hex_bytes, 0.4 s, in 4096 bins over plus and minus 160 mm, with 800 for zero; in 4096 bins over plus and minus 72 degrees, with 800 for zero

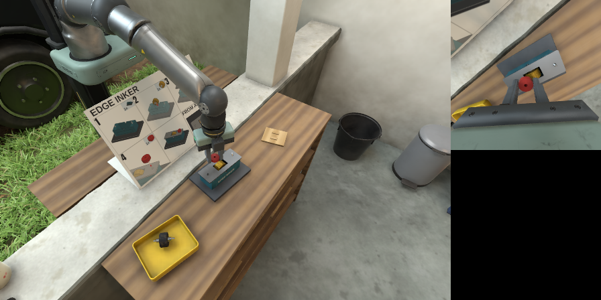R -33 622 515, -1 100 0, 93 0 36, 29. Base. Camera 732, 0 75 66, 100 0 0

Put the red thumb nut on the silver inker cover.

8FCB148617FC7F86B9FEF800800800
